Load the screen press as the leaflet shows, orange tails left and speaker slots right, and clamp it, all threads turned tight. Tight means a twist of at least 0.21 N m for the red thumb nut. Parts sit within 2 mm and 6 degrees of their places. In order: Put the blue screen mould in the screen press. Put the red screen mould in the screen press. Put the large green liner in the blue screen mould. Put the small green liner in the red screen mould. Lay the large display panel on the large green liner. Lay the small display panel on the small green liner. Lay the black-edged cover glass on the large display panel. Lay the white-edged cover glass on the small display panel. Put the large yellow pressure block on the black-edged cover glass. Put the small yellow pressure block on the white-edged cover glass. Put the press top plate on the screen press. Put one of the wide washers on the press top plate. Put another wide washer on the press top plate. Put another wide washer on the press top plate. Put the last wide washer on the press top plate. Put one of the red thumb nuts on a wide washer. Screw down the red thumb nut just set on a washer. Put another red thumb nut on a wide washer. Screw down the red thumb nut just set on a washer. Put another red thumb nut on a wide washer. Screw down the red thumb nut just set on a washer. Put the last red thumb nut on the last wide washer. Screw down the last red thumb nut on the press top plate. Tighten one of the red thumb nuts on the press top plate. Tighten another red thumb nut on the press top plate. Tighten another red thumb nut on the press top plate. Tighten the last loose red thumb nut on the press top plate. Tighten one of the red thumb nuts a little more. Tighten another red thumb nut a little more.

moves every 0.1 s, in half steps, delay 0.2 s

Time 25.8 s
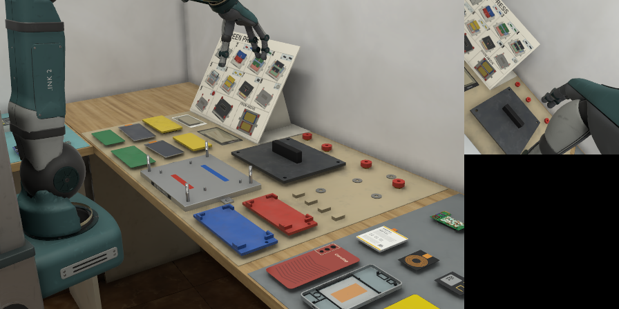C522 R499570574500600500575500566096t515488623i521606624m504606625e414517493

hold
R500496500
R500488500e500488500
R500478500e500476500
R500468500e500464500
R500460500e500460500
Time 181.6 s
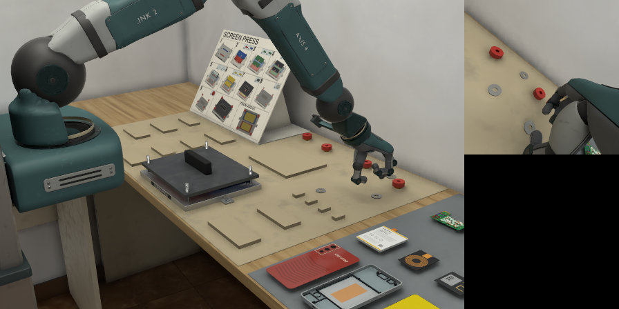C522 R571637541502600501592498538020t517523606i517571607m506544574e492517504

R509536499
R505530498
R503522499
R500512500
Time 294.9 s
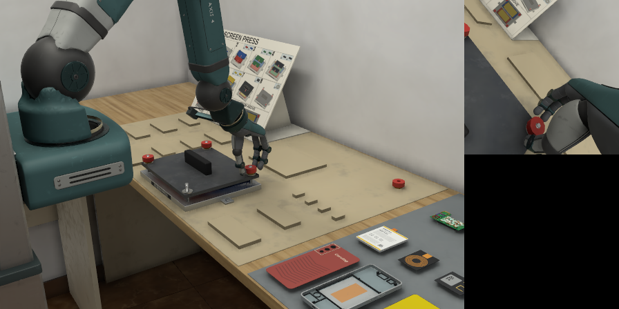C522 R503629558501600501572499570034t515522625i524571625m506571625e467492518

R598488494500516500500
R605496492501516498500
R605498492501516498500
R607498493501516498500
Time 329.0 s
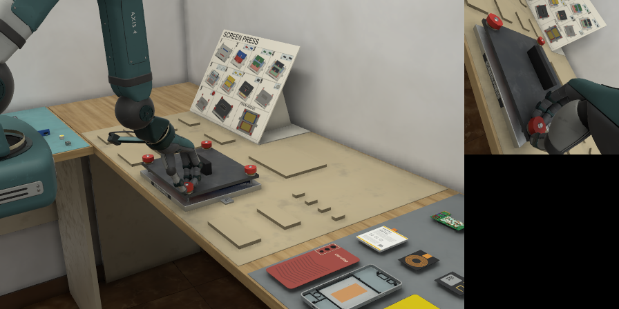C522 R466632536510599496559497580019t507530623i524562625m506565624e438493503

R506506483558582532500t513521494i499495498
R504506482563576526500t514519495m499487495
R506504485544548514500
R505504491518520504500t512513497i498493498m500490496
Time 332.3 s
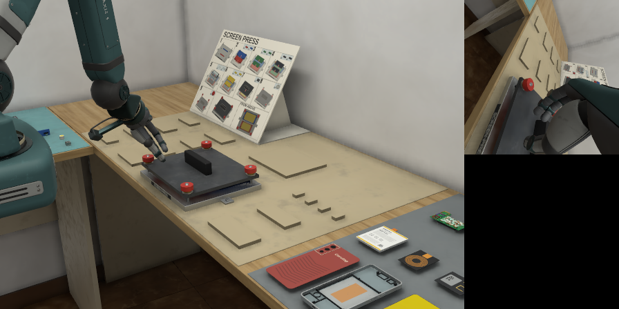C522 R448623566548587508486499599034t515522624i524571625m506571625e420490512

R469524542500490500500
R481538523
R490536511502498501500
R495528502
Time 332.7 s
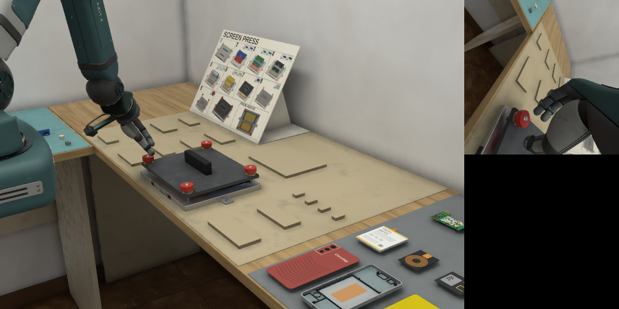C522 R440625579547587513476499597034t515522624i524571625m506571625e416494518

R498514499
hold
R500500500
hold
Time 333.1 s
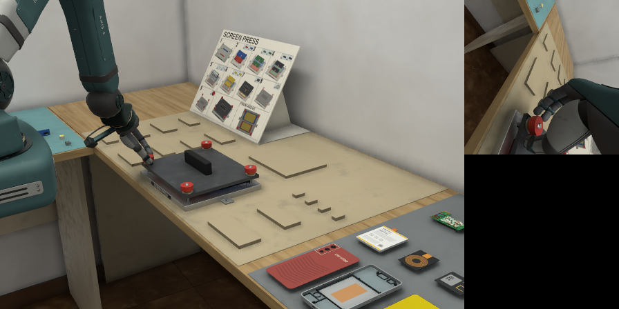C522 R439632580547587514475498597034t515522624i524571625m506571625e417500523

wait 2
Rt501505500i500495500m500495500
R500500500501498498500
Rt500505500i500495500m500495500
R500500500500506506500t500499500i500495500m500495500
R505498504496534533500t500501500i500499500m501500500
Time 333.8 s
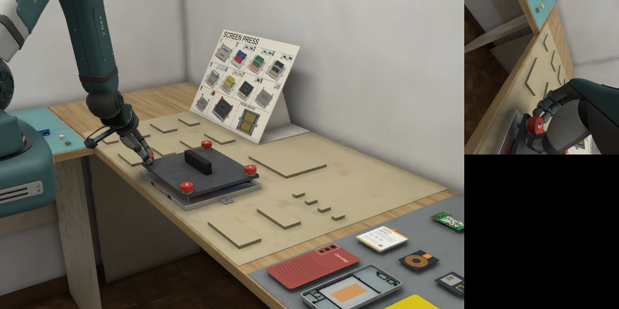C522 R438632580548587514474498597027t515526624i524567625m506567625e417500523

R511498506496562558500t501513497i499495498m500496498
R512496502501578566500t502523493i498491497m499492496
R511496500508582565500t502514496i499494498m499495498
R511498498520584561500t503515496i499492498m500493498
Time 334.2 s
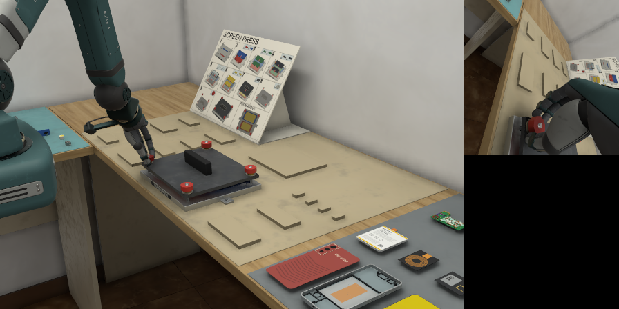C522 R439632581522597502507497600022t514528624i524564625m506565625e418498522

R511500493530584556500t503518494i499491497m500492497
R508502490544582555500t504521493i498490497m500491497
R507504488550574550500t504519494i498491497m500492497
R503502491535546532500t505520494
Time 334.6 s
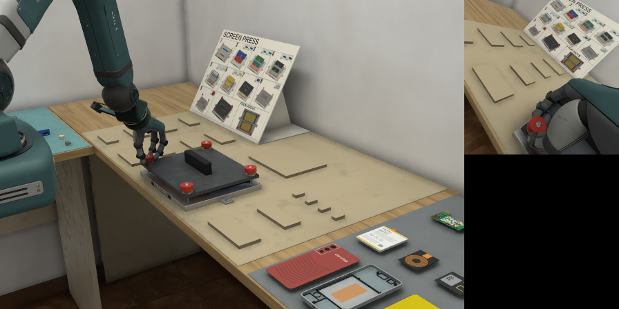C522 R439632580482597519566497575020t513528624i524563625m506564624e421499520

R501502496t504516495i499492497m500494498
Rt500506498i500497499m500498500
R499500502495494496500t499499500i500501500m500501501
R495496507474468478500t499498500i500503500m500504501
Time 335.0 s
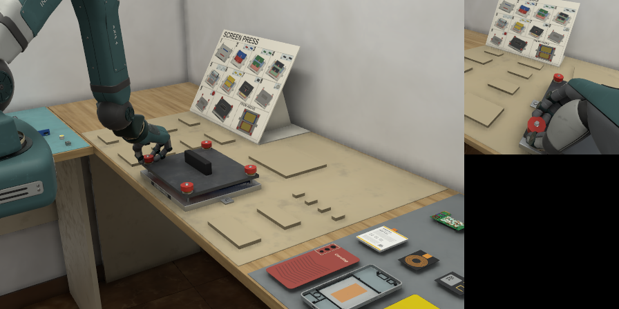C522 R440632580474586544584498554021t514528624i524563625m506564623e424503523

R494494511456438458500t499498500i500504500
R492494510456422447500
R490494509465416444500m499500500
R489498507475416442500i500502500
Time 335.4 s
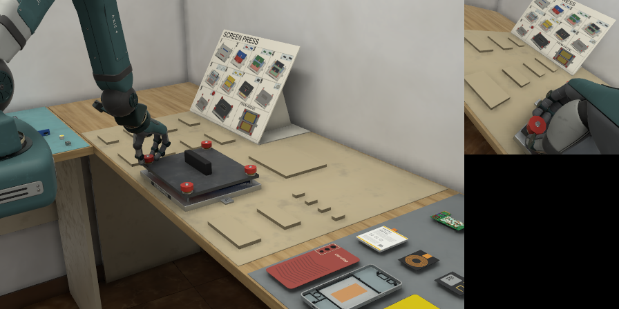C522 R439632580484597517563497578028t513525624i524567625m506567624e422499521

R489500502484416439500t502505500i500496500m500498501
R486502497495418432500
R488506493503426433500t502500500i500495500m501498501
R492504497505456457500i499500500m500496501
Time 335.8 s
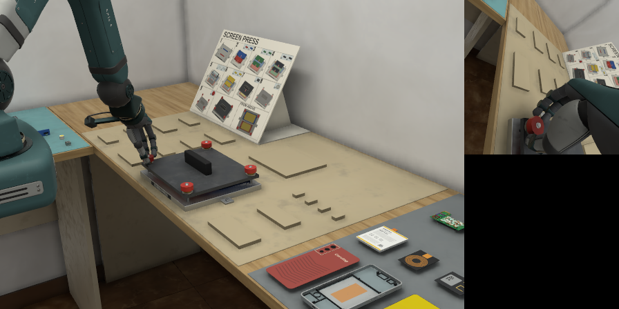C522 R439631581526597502502497600026t514526624i524566625m506566624e419498521

R498502499501490492500t500506499i499497500m500499500
R506500502495530530500t501520495i499492498m500494497
R509498503495562560500t502525493i499489497m500492496
R511498504501578566500t503522493
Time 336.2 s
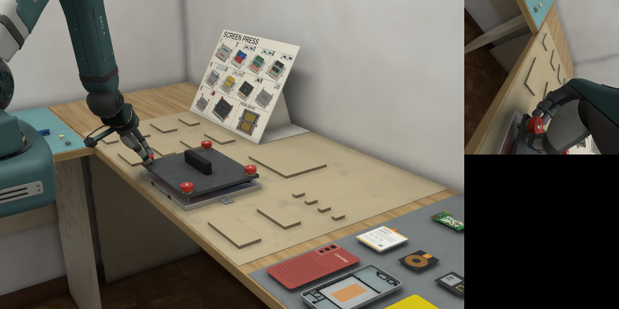C522 R438632580544589512479498598023t515527624i524565626m506565625e417499523

R512498502511584564500t505522492i498489496
R511498498520586561500t507523492m499491497
R510500495530584558500t508524492i498489496
R508504490544582555500t508523492
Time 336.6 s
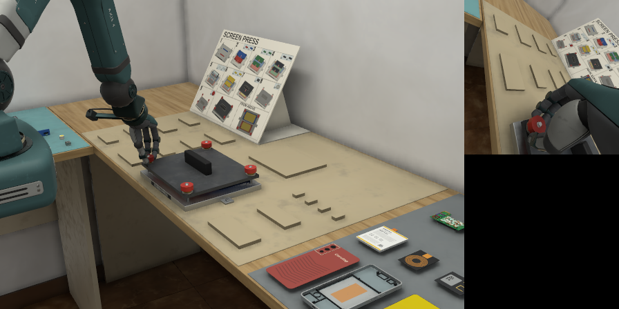C522 R439632581500600503538497592020t511529624i524563625m507564624e420498521

R506506489550574550500i498490496m500492497
R505504493535546532500t509521493
R503502497515518512500t506516496i498492498m500495499
Rt500506499i500497500m500499501
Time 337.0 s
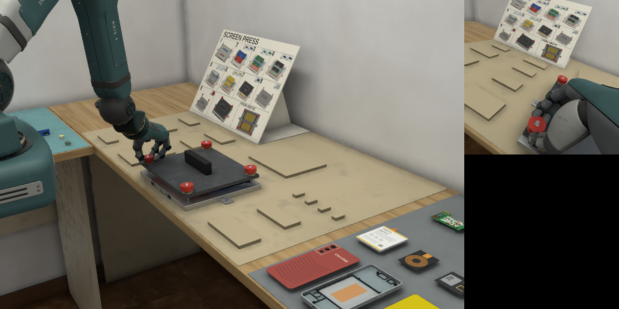C522 R439632580474588540582498557020t513529624i524564625m506563623e423501522

R499500504497496497500t497500500i500501500m500502501
R497496509474468478500t498498499i500503499m500504501
R495494513456438458500t498497499i500504499m500506501
R491494512456422447500
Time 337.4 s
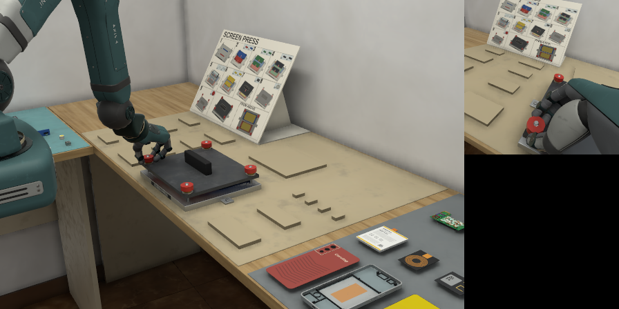C522 R440632580474588539582498558022t512527624i524565626m506563623e424502522

R491496507463416444500m500501500
R490498505475414442500t500499500i500502500
R487500501484416439500t502499501m500500501
R486502497495418432500t503499501m500501501
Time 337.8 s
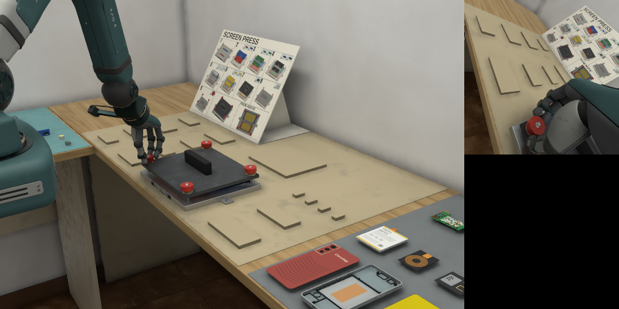C522 R439631581502600502534497594029t511524623i524568625m506568624e420498520

R488506493503426433500t503500501
R492504497505454457500m500501500
R496502499502484484500
Rt501500500
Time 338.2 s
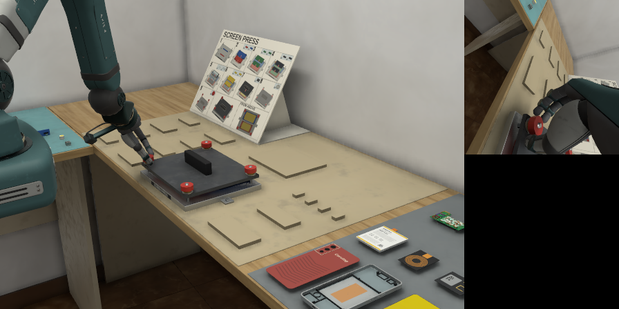C522 R438632580545588513477498597031t514523624i524570625m506569625e417499522

hold
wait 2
R499500502
hold
hold
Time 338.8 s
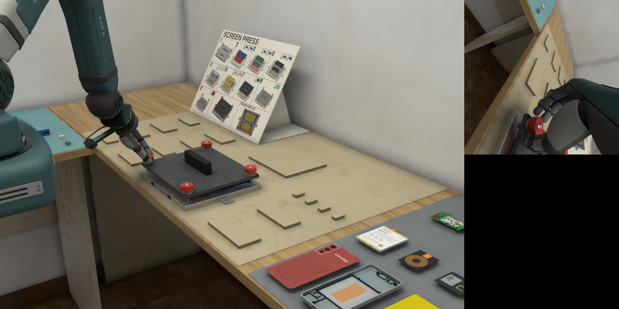C522 R438632580548587515474498596031t515524625i524570625m506569625e417500523

hold
Rt500506500i500497501m500496501
hold
Rt500506500i500496500m500495500
Rt500502500i499496500m500498500
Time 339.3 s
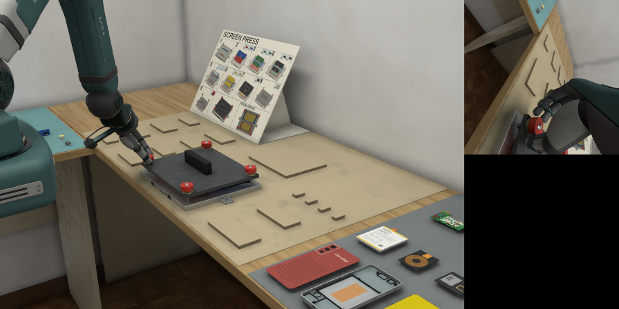C522 R438632581548587515474498596028t515526625i524569626m506568626e417500523

Rt501509498i499496499m500496498
Rt502518494i499492497m500492496
Rt502522493i499491497m500491496
Rt502518494i499494498m500493497
Rt502521493i499492498m499491497
R499500502499502502500t502523492i498491497m499490496
R503498503499518519500t502524491i498490497m499489495
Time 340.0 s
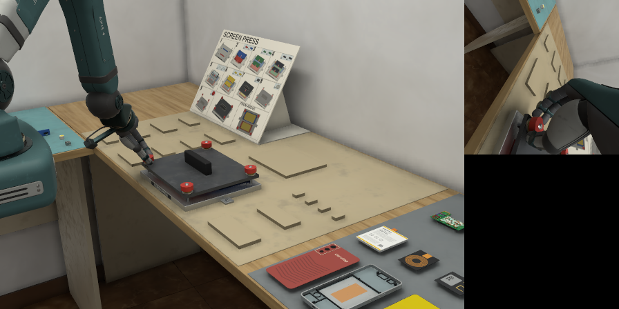C522 R438632580548587514474498596021t515529624i524564625m507565625e417500523

R509496505495548547500
R512496507497572565500t503524492m500489496
R513496505505582566500
R513496500515586563500t508524492m500491497
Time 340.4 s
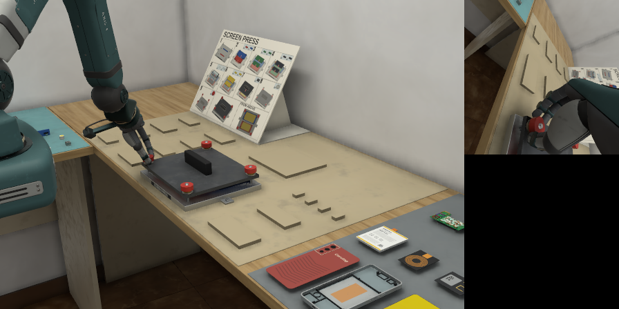C522 R438632581529596503498497600020t512529624i524564625m506564624e417499522

R512500496525586560500t510523493i499493498
R509502493537584556500t512521493
R509504488550582555500t514520494i499494498m499492497
R506506489544562542500t514519494m499492497
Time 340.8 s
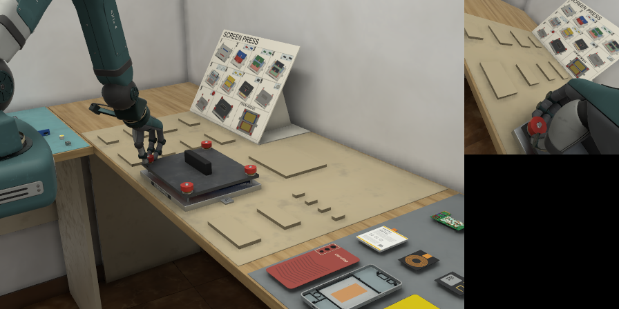C522 R439632581486598514559497581018t507530623i524562625m506563624e421498521

R504504495524532522500t514518495
Rt506509498i499496499m500496499
R501502503501502503500t499500500i500499500m500500501
R499502502498500499500t499498500i500502500m500502501
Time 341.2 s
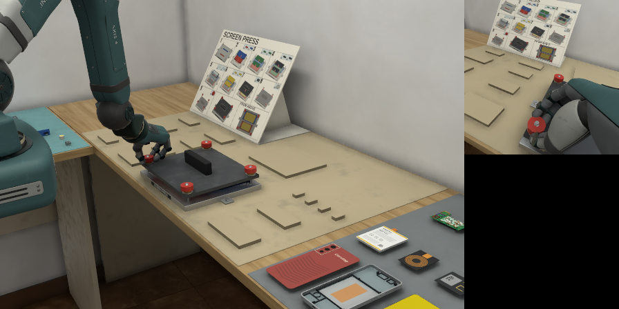C522 R439632580474586544584498554019t509530623i524564625m506564624e424502523

R499500502t500497500i500504500m500505501
R498500506485484488500t500497500i500504500
R497498509463454467500m500504500
R494496511453430453500m500503500
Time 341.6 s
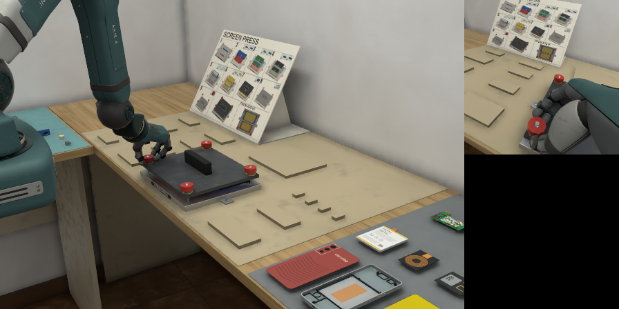C522 R439631580474587542583498556025t507527623i524567625m506566624e424502522

R492496510460420447500t502499500m500501500
R489496507470416444500t504499501i500501500
R489498502480416439500t504499501
R487502500490416434500t503500500
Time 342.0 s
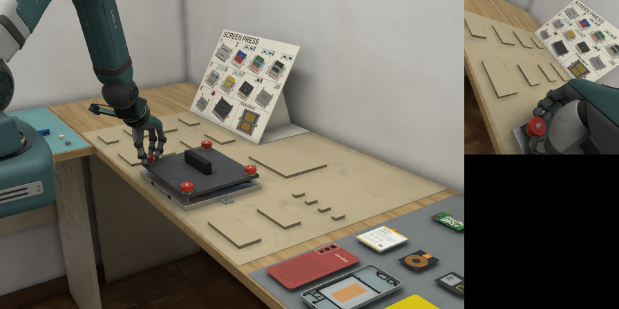C522 R439631581497600505542497591030t508525624i524569625m506569624e421498520

R487504495500420430500t503500500m500501501
R489504494504440444500t503500500
R494504498504472472500
R498502499
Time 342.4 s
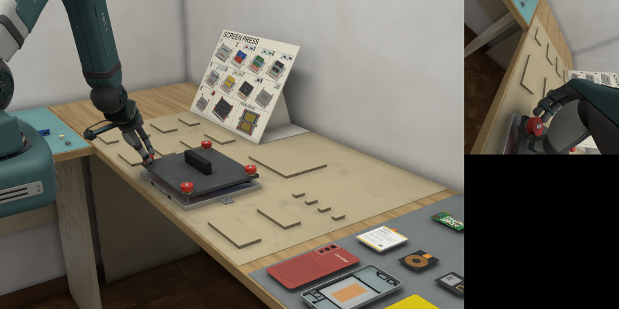C522 R438631581542590511481497598031t513524624i524569625m506570625e417499522

R500500500500500500500t501500500
hold
hold
R500500500500500500500t501505500i500495500m500495500
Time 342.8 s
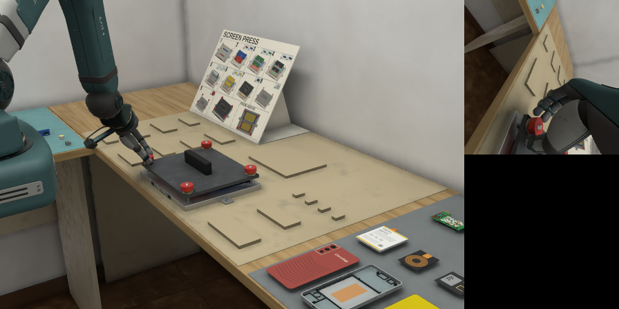C522 R438632581548587515474498597031t514524624i524569625m506570625e417500523

hold
Rt500501500i500495500m500495500
Rt500503499i499499499m500499499
Rt501515496i499494498m500494497
Rt503527491i498489496m500490495
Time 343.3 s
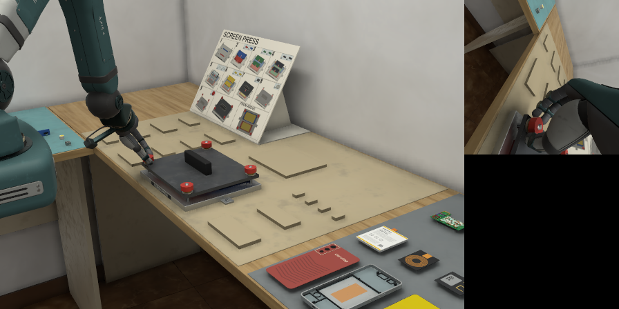C522 R438632581548587515474498597025t515526624i524565625m506565625e417500523

Rt504532488i498486496m500487495
hold
Ri498486495m499486494
Ri498486495m499487494
R503500503497518518500t503527490i498488496m499488495
R509498505495550547500t503526491i498489497m500489496
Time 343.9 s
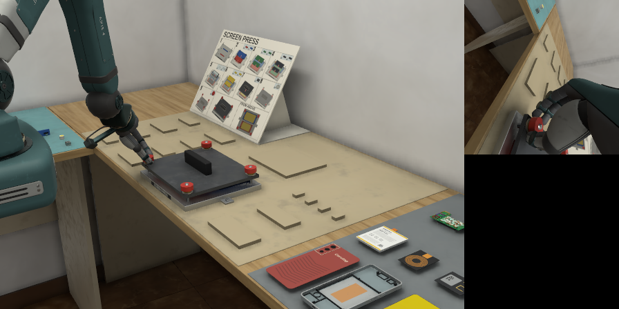C522 R438632581548587515474498597020t515528624i524563625m506564625e417500523

R513496505497572565500t504524492i498490497m500490496
R514496503505582566500t506523492m500491497
R513498500515584563500t509521493i498492497m500492497
R510500495525586560500t511520494i498493498m499493497
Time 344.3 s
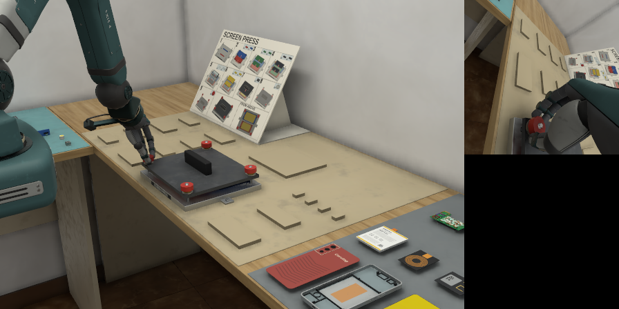C522 R439632581517599501514497599019t509529623i524562625m506563624e418498521

R510502491537584556500t515518495i499495498
R509504488548582554500t519517496m499491497
R509504488543564544500t522515497i498494498
R507504494524532522500t521516496i497491497m500490496
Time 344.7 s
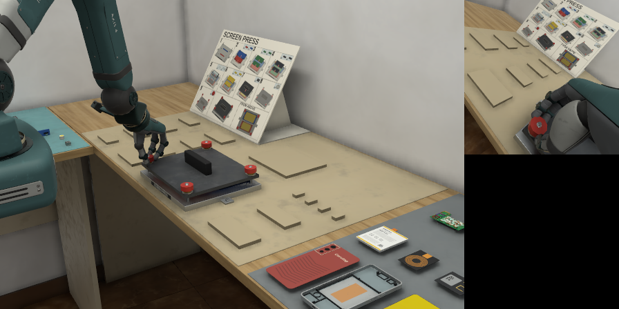C522 R439632581479595525570497571017t502532621i525562625m506565625e422499521

R503504499508510507500t508509498i499495498m499495498
Rt497501499i501500500m499500500
R504502501498500499500t497499499i501502500m499502500
Rt499496500i500504500m500504500
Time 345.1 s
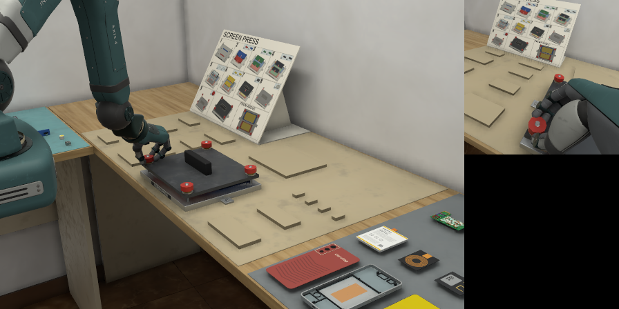C522 R439631580473586544584498554019t507531623i524564625m507566625e424502523

R501500503485484488500t500497500i500504500m500504500
R497498507463454467500
R494496511454430453500m500503501
R492494510460420447500t502499501i500501500m500501501
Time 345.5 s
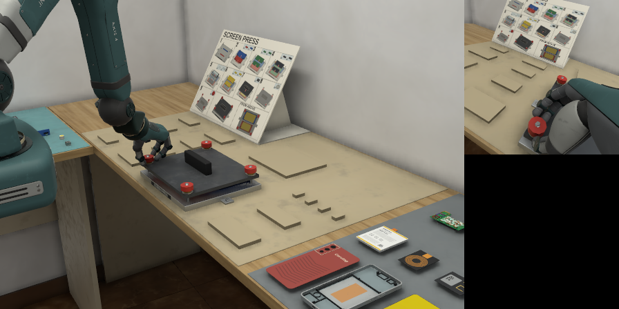C522 R439632580476591534578497563026t504527622i525568625m506568624e423501522

R491496507470416442500t506498501i499501500
R489498502480416439500
R487502500489418436500t505499501
R486504497500420430500t504499501
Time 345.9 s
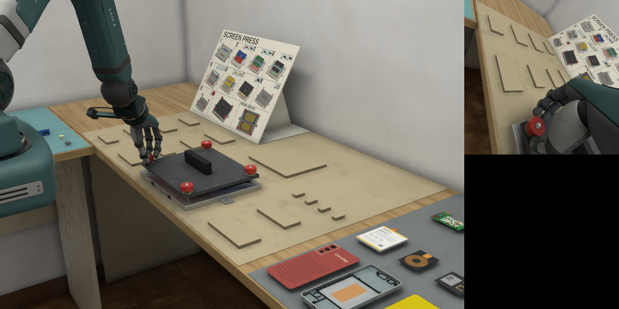C522 R439631581508600501526497596029t508525623i524569625m506570625e420498520

R489504496504438442500t504499501
R495502496502470471500
Rt502500500
R500500500
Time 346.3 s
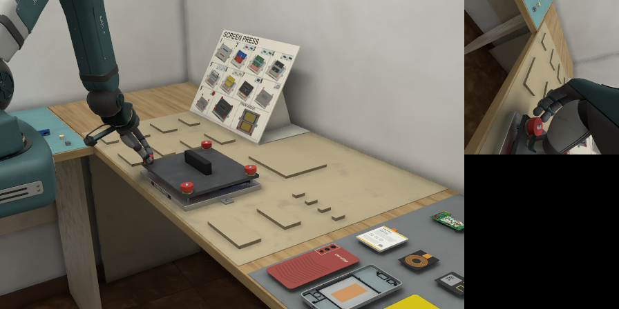C522 R438631581547587514474498597031t513524624i524569625m506570625e417499523

Rt501500500
hold
R500498500t501498500i500502500m500502500
R501480498
R506462502m500501500
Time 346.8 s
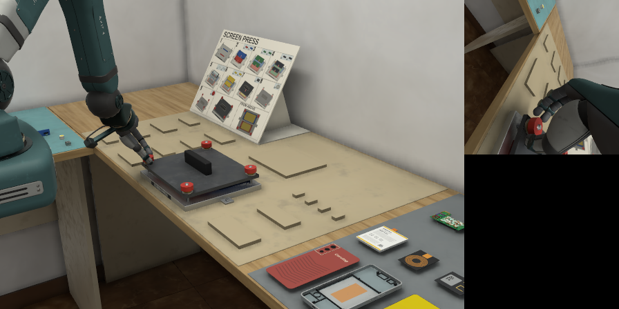C522 R438631581548587514474498596031t515524624i524569625m506570625e417500523

R532458518500506500500
R561466537500510500500
R579482551500512500500
R585494553501512498500
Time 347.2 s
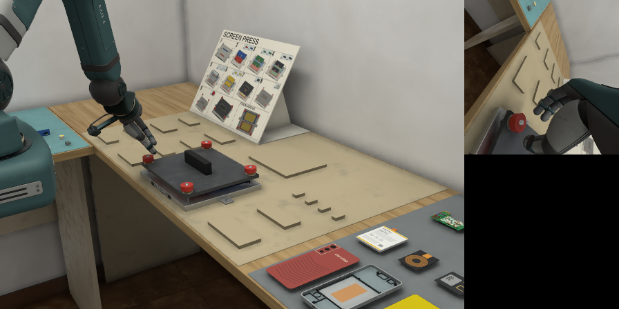C522 R443624583548587513477498597034t515522624i524571625m506571625e417495519

R588498552501512498500
R588500552501510498500
R579504546501508498500
R565510539500508500500
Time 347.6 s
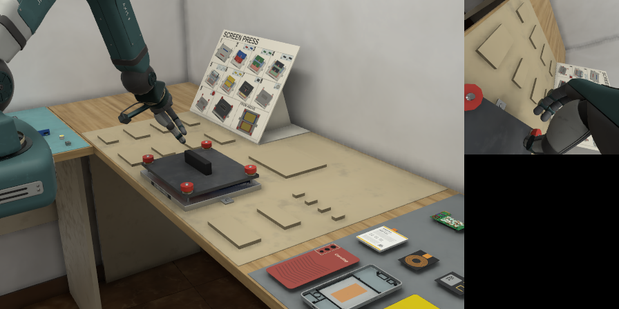C522 R461623595549587509485498599034t515522624i524571625m506571625e423499520

R542524524
R523538513
R509538505503500499500
R502528501
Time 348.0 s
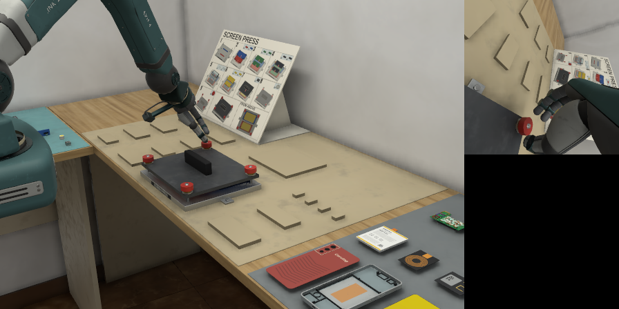C522 R473627602550587506490499599034t515522624i524571625m506571625e429507524

R500514500
R499504497500500500500
hold
hold
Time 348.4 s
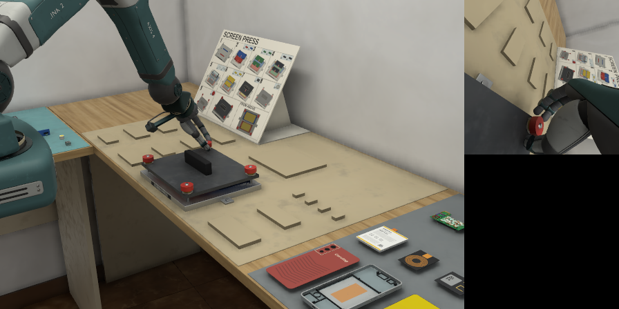C522 R474632602550586507490498599034t515522624i524571625m506571625e431512526

R500500500t500505500i500495500m500495500
Rt500509500i500491500
Rt500504500i500496500m500495500
R502500501500506506500t500503500i500495500m500495500
R508500503501532532500t500504499i499497499m500498499
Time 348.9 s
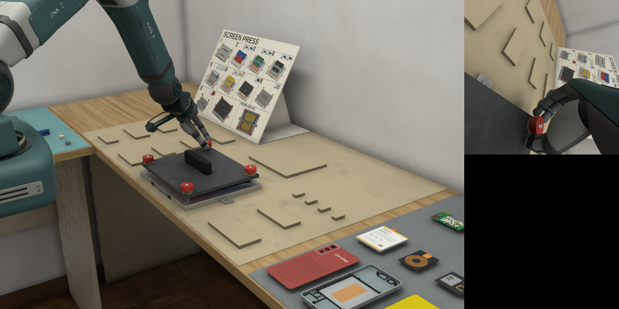C522 R474632602550586507490498599026t515526624i524567625m506568625e431512526

R511498504504562559500t501517495i498491497m500493497
R512498502512578566500t503528490i498487496m499488495
R513498499521584563500t505530488i498486495m499487494
R513498494530586558500t507530488m499486494
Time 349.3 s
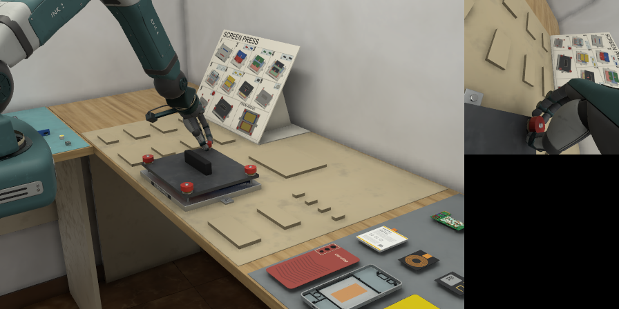C522 R474632603529596499514497599022t514528624i524564625m506565625e432513526

R512500492540584553500t509528489m500486495
R509502488553582547500t510526491i497488496m500487496
R507504486557574542500t511524491m500488496
R504504489539546527500t510523492i497488496m500489496
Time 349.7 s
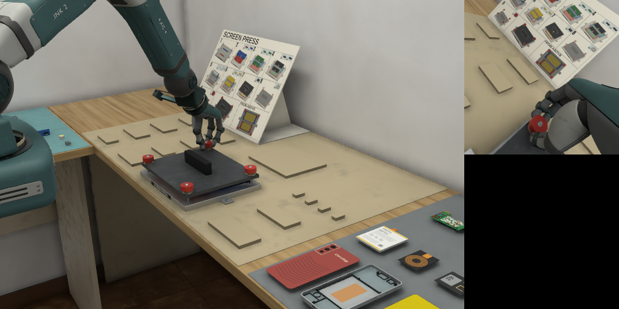C522 R474632602488598516571498570018t510531623i525562625m506565624e435513524

R502502494517518511500t506516495i497491497m500492497
R503500499504504501500t501506499i499497499m500497499
R502498501495494496500t498499500i500501500m499500500
R500496506471468481500t498498500i501503500m500503501
